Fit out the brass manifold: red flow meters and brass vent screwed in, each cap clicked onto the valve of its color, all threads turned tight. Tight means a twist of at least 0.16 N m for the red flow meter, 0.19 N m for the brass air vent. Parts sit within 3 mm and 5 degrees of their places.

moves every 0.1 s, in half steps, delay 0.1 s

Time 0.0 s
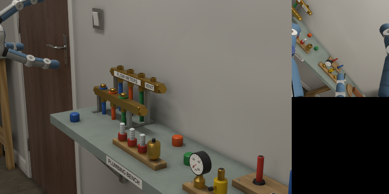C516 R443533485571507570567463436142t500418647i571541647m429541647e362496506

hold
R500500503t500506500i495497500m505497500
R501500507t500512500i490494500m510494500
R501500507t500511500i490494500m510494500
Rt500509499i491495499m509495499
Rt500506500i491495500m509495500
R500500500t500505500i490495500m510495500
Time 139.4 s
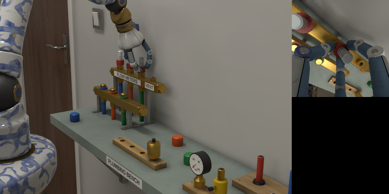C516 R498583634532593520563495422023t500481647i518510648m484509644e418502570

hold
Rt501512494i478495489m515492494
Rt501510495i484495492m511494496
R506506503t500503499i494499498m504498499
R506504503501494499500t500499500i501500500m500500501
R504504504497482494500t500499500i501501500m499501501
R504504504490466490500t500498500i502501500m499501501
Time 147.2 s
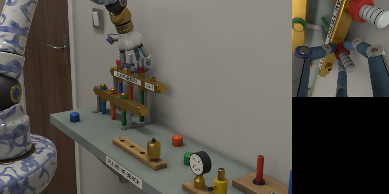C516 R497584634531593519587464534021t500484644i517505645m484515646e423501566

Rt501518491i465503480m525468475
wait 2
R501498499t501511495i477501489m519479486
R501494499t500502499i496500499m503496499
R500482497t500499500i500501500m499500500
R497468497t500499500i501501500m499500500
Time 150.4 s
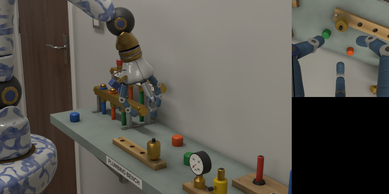C516 R503593540528596504463506593065t500459646i535520646m465520646e416492531

R502532493490480498500
R499518499494490500500
R500504500497496500500
hold
hold
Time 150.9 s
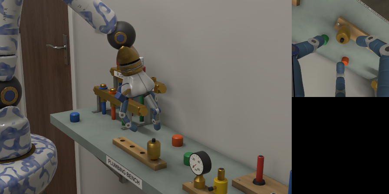C516 R503601538527596502449513585065t500459646i535520646m465520646e420492535

R503512503t500502500i498498500m502499500
R504528504t500505500i496497500m504498500
R508546506
R511560509t500505500i496498500m504497500
R511562509t500505500i496498500m504497500
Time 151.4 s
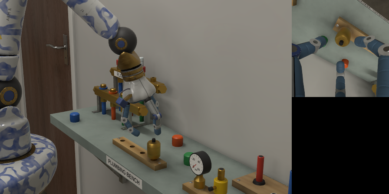C516 R504606538527596502449513585058t500463646i532518646m468519647e424493539

R510554504499498499500t500505500i496498500m504497500
R506540503t500505500i496498500m504498500
R504528501t500505500i496498500m504498500
R501514501t500504500i496498500m504498500
Rt500504500i496498500m504498500
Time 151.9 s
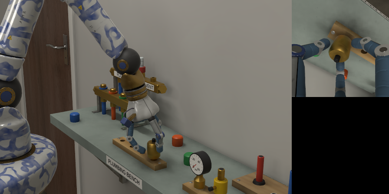C516 R507619540528596501448514584044t500471646i526515646m473515646e435497544

Rt500504500i496498500m504498500
Rt500505500i496498500m504498500
Rt500499500i501500500m504498500
Rt500502499i497498499m503498499
Rt500508497i491494496m509495496
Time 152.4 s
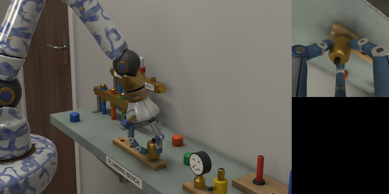C516 R507619540528596501448514584036t500474647i523514647m478513647e435498544

Rt500511496i487493495m511494495
R500498500i488493495
R500484500500498500500
R501466504500494500500
R501452530499488501500
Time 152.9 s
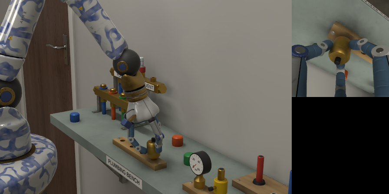C516 R507617540527596502447514583034t500476646i522513646m479513646e433497543

R500446558500486503500i488492495m510493495
R500446581500484503500t500511496i486491494m512492494
R501448591500484503500t500512495i485490493m514491493
R503448595500484503500t500513495i484490492
R503448595500484503500m514491493
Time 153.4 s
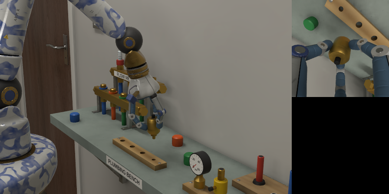C516 R507605556526597504437513576033t500476646i522513646m479512646e426495544

R503448595500484503500
R503450595500484503500
R503450595500484503500
R501448596500484503500e502508534
R503448595501484501500e502510537
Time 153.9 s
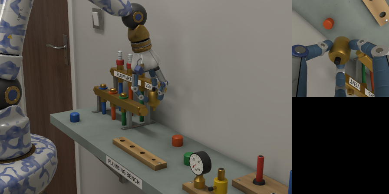C516 R508591581522597506426512566033t500476646i522513646m479512646e425495549

R503450595501484501500
R503450595501484501500
R503448592501484501500
R501454585501484501500
R503462572500484500500
